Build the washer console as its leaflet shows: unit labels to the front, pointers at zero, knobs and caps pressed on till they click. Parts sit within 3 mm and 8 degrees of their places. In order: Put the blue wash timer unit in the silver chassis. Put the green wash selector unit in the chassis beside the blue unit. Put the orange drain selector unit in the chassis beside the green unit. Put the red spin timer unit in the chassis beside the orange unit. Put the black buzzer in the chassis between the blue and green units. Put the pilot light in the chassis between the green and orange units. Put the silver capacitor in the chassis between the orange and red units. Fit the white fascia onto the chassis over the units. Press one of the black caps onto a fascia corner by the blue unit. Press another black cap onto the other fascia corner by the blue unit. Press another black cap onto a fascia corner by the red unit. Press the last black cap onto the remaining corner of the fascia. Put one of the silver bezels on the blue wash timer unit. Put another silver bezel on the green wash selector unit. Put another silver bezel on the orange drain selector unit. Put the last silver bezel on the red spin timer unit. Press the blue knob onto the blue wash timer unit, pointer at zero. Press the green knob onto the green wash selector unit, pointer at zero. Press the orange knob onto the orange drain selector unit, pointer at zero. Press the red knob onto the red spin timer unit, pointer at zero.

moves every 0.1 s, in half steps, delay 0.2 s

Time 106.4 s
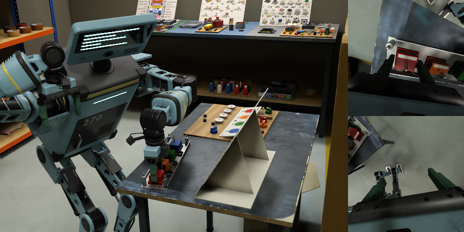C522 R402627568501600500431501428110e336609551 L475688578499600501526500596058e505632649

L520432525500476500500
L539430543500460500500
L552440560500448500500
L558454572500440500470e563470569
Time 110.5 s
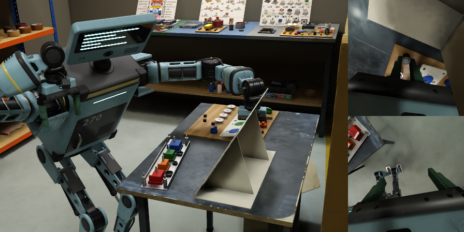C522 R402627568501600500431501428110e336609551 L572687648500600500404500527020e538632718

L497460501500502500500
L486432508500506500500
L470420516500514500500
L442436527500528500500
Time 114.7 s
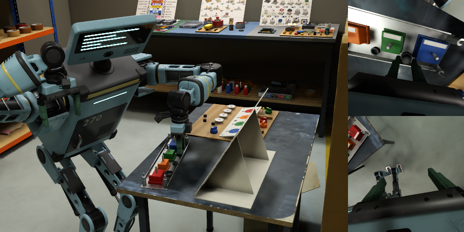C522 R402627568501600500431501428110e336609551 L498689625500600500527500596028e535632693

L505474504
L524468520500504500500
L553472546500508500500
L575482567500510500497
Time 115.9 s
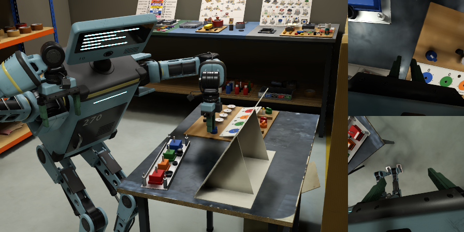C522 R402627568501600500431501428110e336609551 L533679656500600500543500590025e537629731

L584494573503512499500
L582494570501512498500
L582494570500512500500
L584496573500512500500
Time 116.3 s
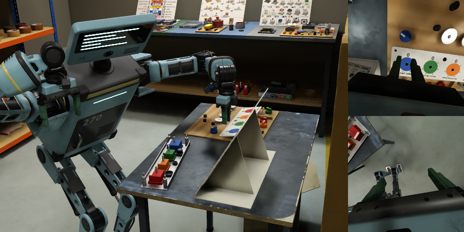C522 R402627568501600500431501428110e336609551 L551678671500600500552500586025e533631745

L584496573500512500500e486496531
L584496573501514498500e489494524
L582496570501514498500e492498514
L582498572500512500500e498500506
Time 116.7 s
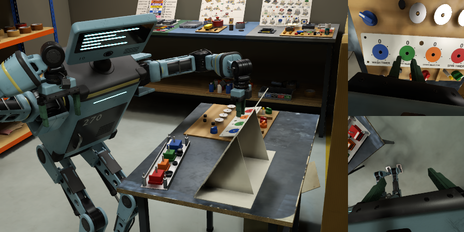C522 R402626568501600500431501428110e336609551 L569677687500600500560500580025e530631752

L584498571500512500500
L579498567501512498500
L573500562501512498500
L558502550501510498500
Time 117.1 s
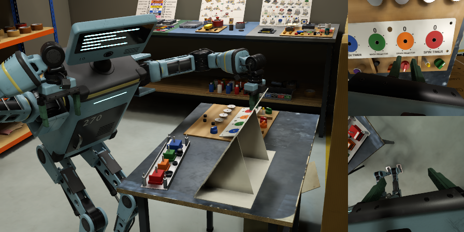C522 R402627568501600500431501428110e336609551 L587676703500600500567501574025e529631754

L539504532
L521502517501504498500
hold
L502500501
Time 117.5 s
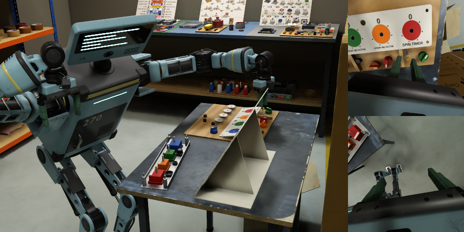C522 R402627568501600500431501428110e336609551 L598677712500600500571500570025e531631750

hold
hold
L501520498
L503540499
L502544501
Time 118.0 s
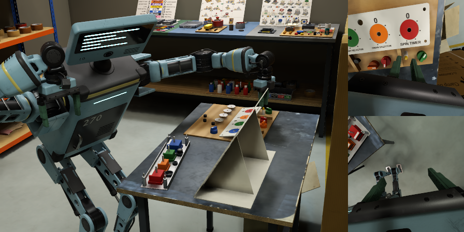C522 R402627568501600500431501428110e336609551 L598677713501600500572500570025e531631750

L500534500
L500520500
hold
L500500500
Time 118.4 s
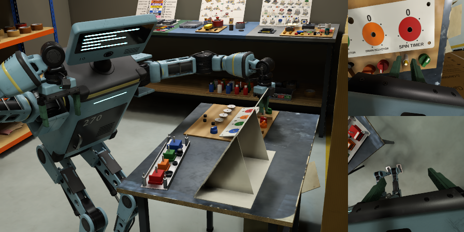C522 R402627568501600500431501428110e336609551 L599685712501600500572500570025e531633750

L500498500500500500475
hold
L500500500
hold
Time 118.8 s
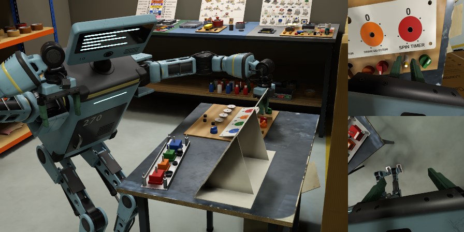C522 R402627568501600500431501428110e336609551 L599686712501600500572500570017e531633750

L498498499
L498482499
L494466493
L469464469
L443472442499502502500
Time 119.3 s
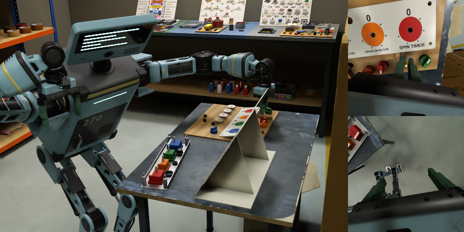C522 R402627568501600500431501428110e336609551 L599684712501600500572500570012e531633750

L429482428499504502500e496490509
L423490426499504502500
L424494424500504500500
L424496424
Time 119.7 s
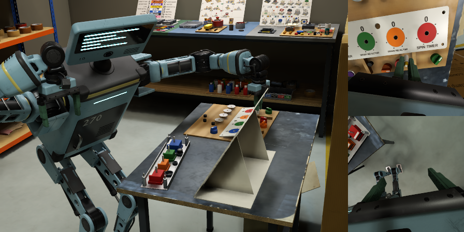C522 R402626568501600500431501428110e336609551 L588678702500600500573500569012e530631752

L422498423499504502500
L422500425
L422500423499504502500e513492471
L424500424500504500500
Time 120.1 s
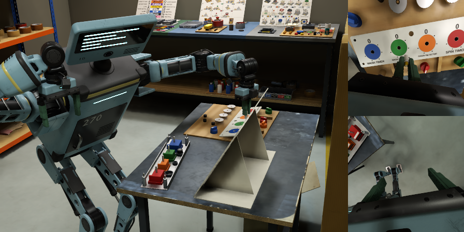C522 R402627568501600500431501428110e336609551 L572677686501600500574500567012e531631751

L424500424500504500500
L423500426
L423502426499504502500
L423502426
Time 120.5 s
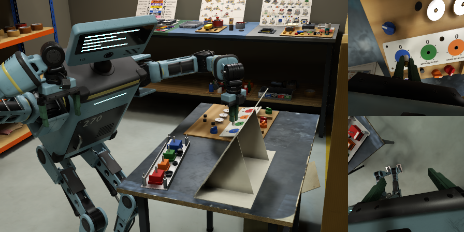C522 R402627568501600500431501428110e337609551 L555677669501600500576499565012e534630743

L424502424500504500500
L426504425500504500500e510488429
L424504424
L424502424499504502500
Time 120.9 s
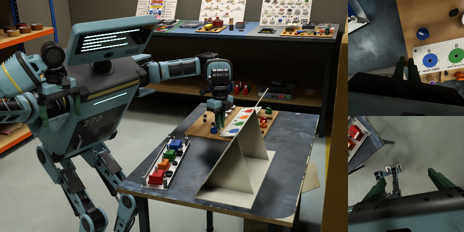C522 R402627568501600500431501428110e337609551 L538677653500600500578500563012e537630730

L423506426
L425504427498504499500
L424504424498504499500
L424506424e483494410
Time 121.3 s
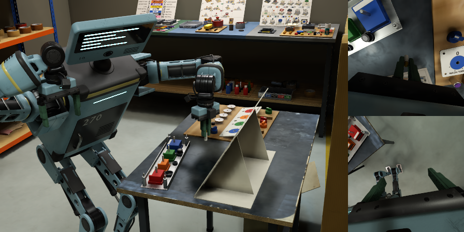C522 R402627568501600500431500428110e336609551 L522678636500600500579500561012e538628711

L423506426500504500500
L425506427
L430508431
L440508439497502501500
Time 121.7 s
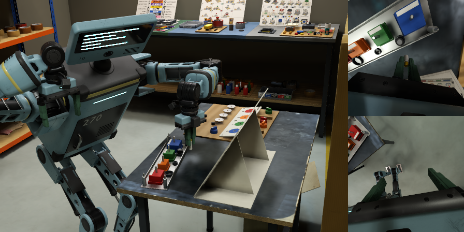C522 R402627568501600500431500428110e336609551 L505680620500600500581500559012e535628691

L458510458
L478512479500502500500
L492508493
L499504497
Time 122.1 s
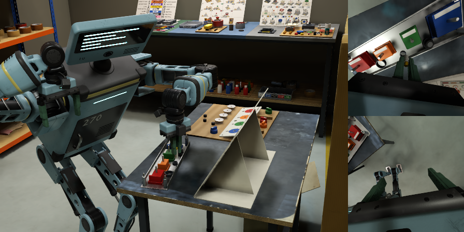C522 R402627568501600500431501428110e336609551 L492681607500600500582500557012e528629676

hold
hold
hold
L500502500
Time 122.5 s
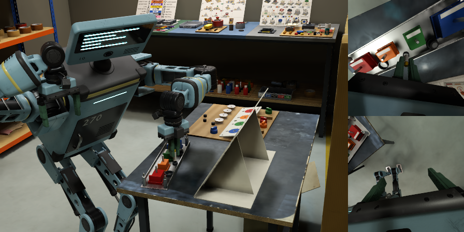C522 R402627568501600500431501428110e336609551 L491683606500600500582500557012e527630674

L500504500
L500508500
L500510500
L500512500
L500512500
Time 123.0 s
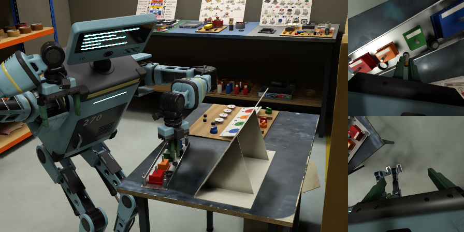C522 R402627568501600500431501428110e336609551 L491684606500600500582500557012e527630674

L500510500
L500510500
L500508500
L500506500
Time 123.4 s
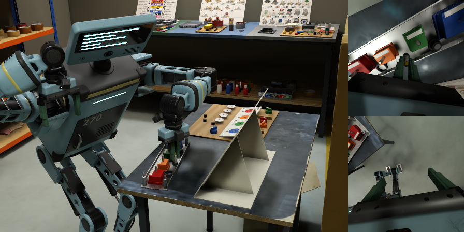C522 R402627568501600500431501428110e336609551 L491686606500600500582500557012e527631674

hold
hold
L500502500500500500510
hold
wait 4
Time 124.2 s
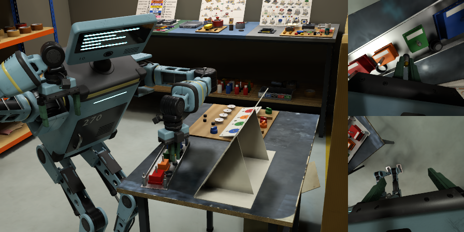C522 R402627568501600500431501428110e336609551 L491687606500600500582500557012e527632674

hold
hold
L500490500
L500472500
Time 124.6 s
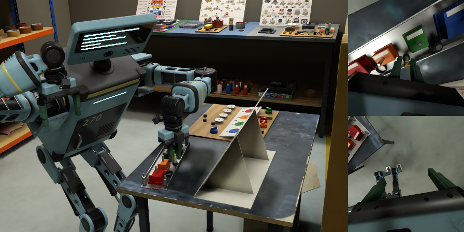C522 R402627568501600500431501428110e336609551 L491687606500600500582500557022e527632674

L506448507
L512424520500502500500e507452520
L523418541500504500517e517450541
L534430562500506500500e528468566
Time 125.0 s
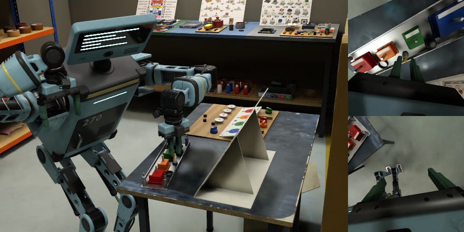C522 R402627568501600500431501428110e336609551 L492679607500600500582500557022e528629675

L542452580500508500500e531482580
L543466589500510500500
L543476594502510501500
L543484596502508501500
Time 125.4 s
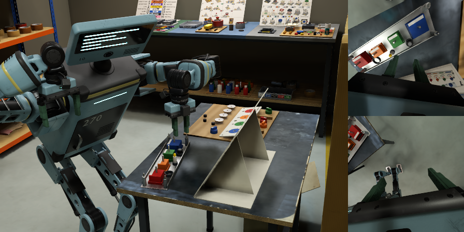C522 R402627568501600500431501428110e336609551 L500666622500600499585500553039e533621688

L545490596502508501500
L547494595502510501500
L550498592502510501500
L556502590500510500500e493510607
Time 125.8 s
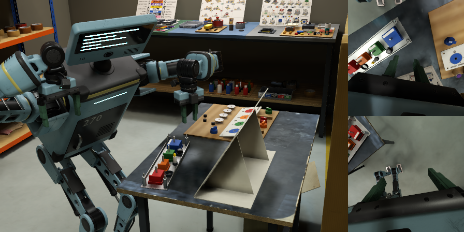C522 R402627568501600500431501428110e336609551 L509662642500600499588500547039e538622710

L564506584500510500500
L573508577502510501500
L581512563502510501500
L592514546501510498500
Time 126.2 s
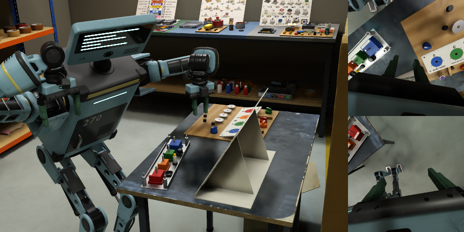C522 R402626568501600500431501428110e336609551 L522663661500600499592500540039e536625733

L599518527501510498500
L602520509500508500500
L602522492500508500500e507500481
L601524477501508498500
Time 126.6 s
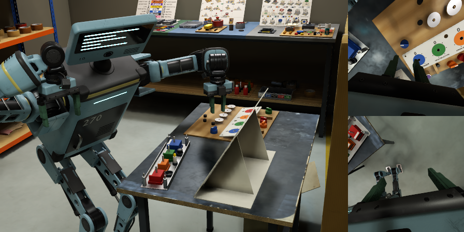C522 R402627568501600500431501428110e336609551 L542666670500600499595500533039e533629745

L597524464501506498500
L594528457501506498500
L586532454501506498500
L575536454501504498500
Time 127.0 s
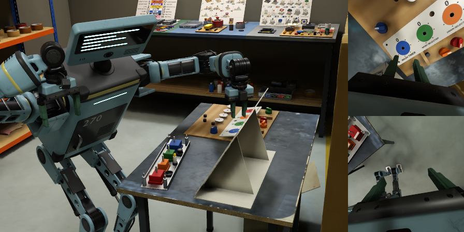C522 R402627568501600500431501428110e337609551 L564671665499600500596501528039e536629738

L552538464499504497500
L524534481499502497500
L507522494
L501508496
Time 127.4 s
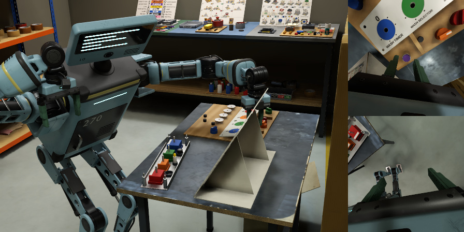C522 R402627568501600500431501428110e337609551 L578679657499600500597501524039e538632724

L499502497
hold
hold
L500512500
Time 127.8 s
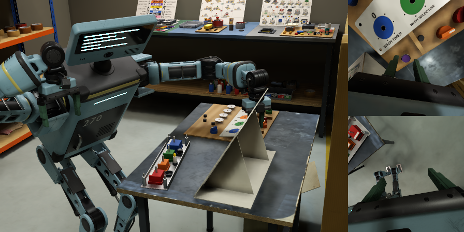C522 R402627568501600500431501428110e337609551 L578681657500600500597500525039e538633723

L498524499
L498526499
L501520498
hold
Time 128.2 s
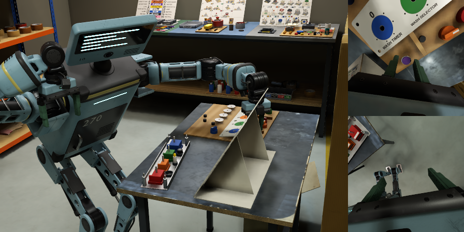C522 R402627568501600500431501428110e337609551 L578684657500600500597500525039e538634723

L500504500
hold
L500500500500500500462
hold
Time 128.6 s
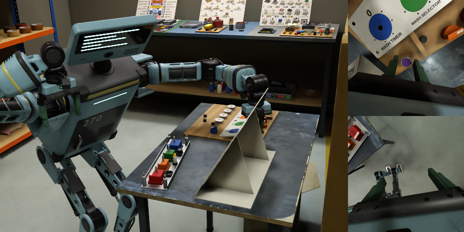C522 R402627568501600500431501428110e337609551 L578686657500600500597500525039e538635723

hold
hold
L500490500
L500472500
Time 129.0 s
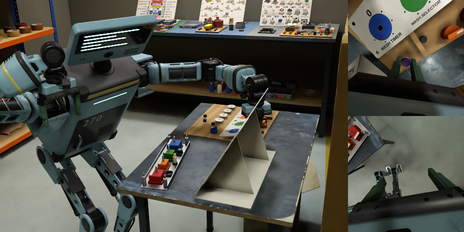C522 R402627568501600500431501428110e337609551 L578686657500600500597500525024e538635723

L500444500
L500416500e497462497
L491402501500502500500e496456499
L477404504500504500500
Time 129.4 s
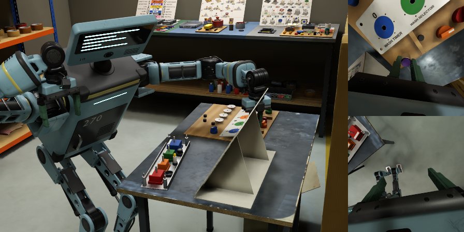C522 R402627568501600500431501428110e337609551 L578678657500600500597500525024e538633723

L452426507500508500500
L422452509499514502500
L402476505501518503500
L396488499502518501500
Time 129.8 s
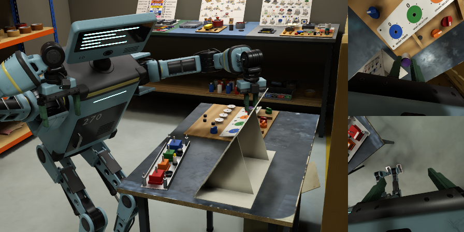C522 R402627568501600500431501428110e336608551 L570660658501600499598499520024e538625724

L394496487500518500500
L395504479499520502500e501496498
L397508467501520503500e503494480
L402512454501520503500e505494459
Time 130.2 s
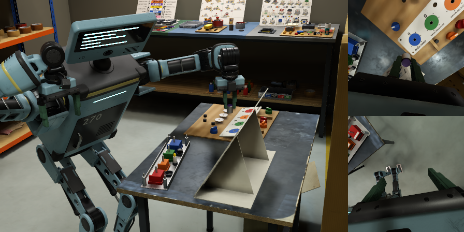C522 R402627568501600500431501428110e336608551 L548657657501600499600499506024e537625730

L408514443499518502500
L415516436499516502500
L421520427499516502500
L427520421500514500500
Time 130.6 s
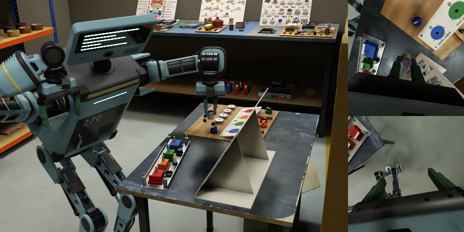C522 R402626568501600500431501428110e336609551 L527660647500600500600500492024e538623723

L434522419500512500500e491498411
L440522417498512499500e485496411
L443522414498510499500
L444524412500508500500
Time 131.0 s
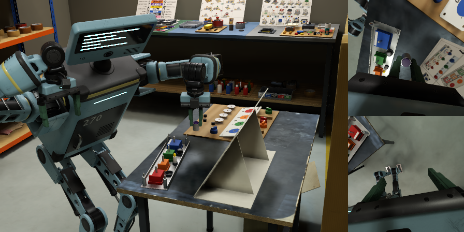C522 R402627568501600500431500428110e336609551 L512664629500600500598500482024e537624704

L448526412500506500500
L448528412497506501500
L448530412497506501500
L449532414498504499500
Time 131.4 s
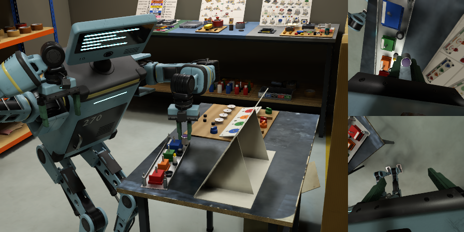C522 R402627568501600500431500428110e336609551 L500670610500600501597500476024e531625683

L452536419
L452540428
L464536448
L481532471498502499500
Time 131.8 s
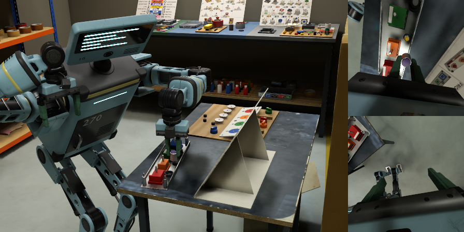C522 R402627568501600500431500428110e336609551 L489677592500600500597500474024e521628665

L495520490
L501508498
L500502500
hold
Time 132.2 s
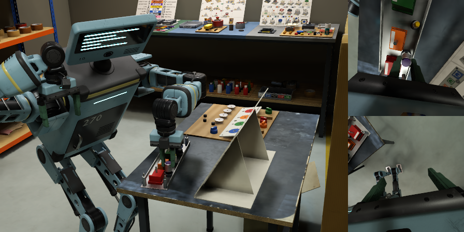C522 R402627568501600500431501428110e336609551 L485683586500600499596500473024e515632658

hold
L502502501497500501500
L501504503490500503500
L501506503489500502500
L500508500
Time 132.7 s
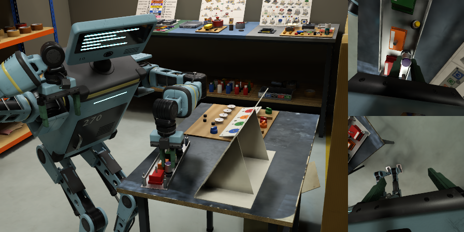C522 R402627568501600500431501428110e336609551 L485683586499600498596500473024e515632658

L500510500
L498510499
L500510500
L500510500
